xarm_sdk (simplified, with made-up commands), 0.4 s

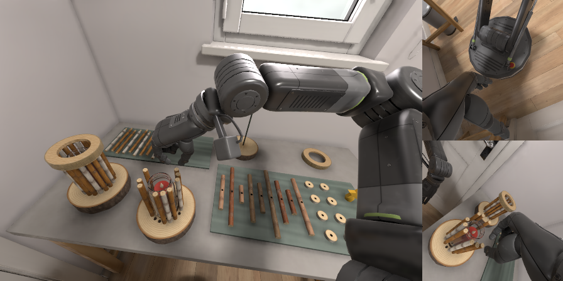R 399 -69 1001, 15 0 -99, 40 92 6, 6, tips 15 31 125, 16 62 125, 7 43 73, -10 40 64, -22 39 59. L 220 262 639, 16 45 -88, 38 79 48, 96, tips 15 12 123, 21 -106 124, 4 -106 125, -13 -107 122, -28 -104 102. Base. Head -24 32. Camera 157 -36 1271, 68 -35 -65, -40 -91 7
right.set_servo_cartesian([399.2, -69.3, 1000.7, 176.5, 8.0, 156.1])
right.set_gripper_position(56)
right.move_thumb(15.5, 31.5, 124.8)
right.move_index(15.8, 62.2, 125.1)
right.move_middle(6.6, 43.3, 72.8)
right.move_ring(-10.0, 40.3, 64.0)
right.move_little(-21.7, 38.9, 58.8)
left.set_servo_cartesian([219.5, 262.2, 639.4, 151.3, -2.4, 156.0])
left.set_gripper_position(850)
left.move_thumb(15.1, 12.0, 123.1)
left.move_index(21.1, -105.7, 124.2)
left.move_middle(4.0, -106.2, 125.3)
left.move_ring(-12.5, -106.9, 121.5)
left.move_little(-28.1, -104.4, 102.2)
base.move(0.0, 0.0, 0.0)
head.move(-24.2, 32.0)

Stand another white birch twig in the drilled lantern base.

right.set_servo_cartesian([487.9, -53.8, 978.0, 177.5, 5.3, 154.4])
right.set_gripper_position(58)
right.move_thumb(15.4, 31.6, 124.8)
right.move_index(15.7, 62.1, 125.1)
right.move_middle(6.5, 43.3, 73.7)
right.move_ring(-10.0, 40.4, 65.7)
right.move_little(-21.3, 38.9, 58.6)
left.set_servo_cartesian([219.8, 262.2, 639.3, 151.3, -2.5, 156.0])
base.move(-0.1, 0.1, 0.0)
